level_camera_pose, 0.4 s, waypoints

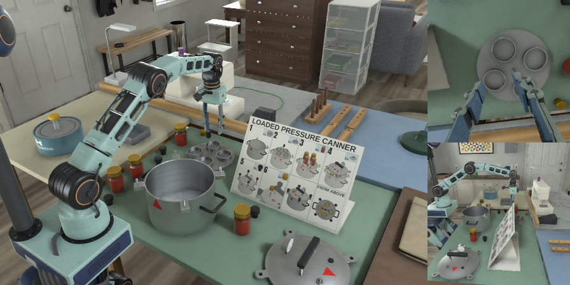R -29 760 1338, 0 100 0, -88 -1 47, 50. Base. Camera 1692, -2 53 85, 100 4 0
R493690584500600500412499547050 B500500500

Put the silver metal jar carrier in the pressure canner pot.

R487691594500600500411500546050
